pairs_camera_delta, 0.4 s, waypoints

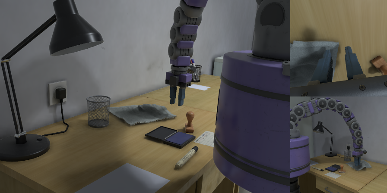R 132 23 1251, -4 96 26, 81 19 -55, 27. Camera 1172, 4 -96 -27

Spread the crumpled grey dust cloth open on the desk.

position x=-6 y=+54 z=+17 rotation rx=+1.7 ry=-0.4 rz=+1.8
